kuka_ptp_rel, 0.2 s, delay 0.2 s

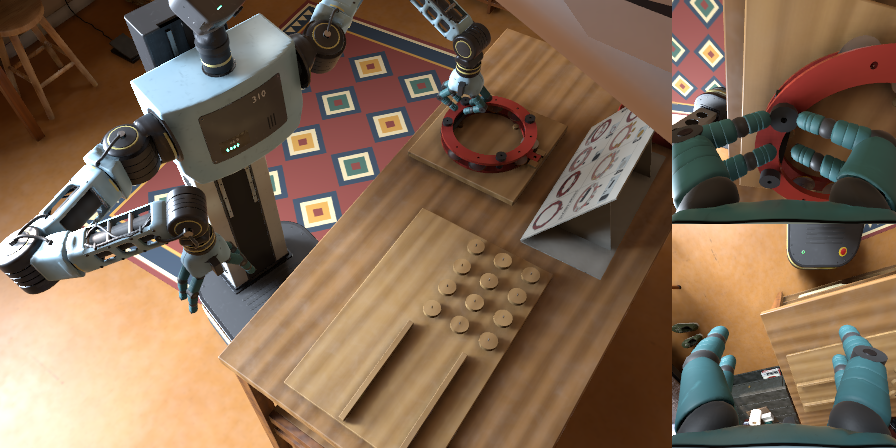R joints 89 72 -69 133 103 -104 -28, 355 -241 214, 0 0 -100, 0 100 0, 112, tips 19 -66 131, 19 66 131, -19 66 131, -19 -66 131. L joints 60 123 -88 114 96 -63 -164, 234 556 52, -1 0 -100, 90 43 -1, 21, tips 19 18 108, 19 -19 109, -19 -15 107, -19 15 107. Torso joints 639. Base. Camera 1030 -386 1248, -49 32 -81, 62 78 -7

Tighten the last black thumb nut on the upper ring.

L: GRIP(28.2)
L: SET_thumb({thumb_x 0.0, thumb_y 4.3, thumb_z 0.2})
L: SET_index({index_x 0.0, index_y -4.5, index_z 0.1})
L: SET_middle({middle_x 0.0, middle_y -4.2, middle_z 0.0})
L: SET_ring({ring_x 0.0, ring_y 4.2, ring_z 0.0})
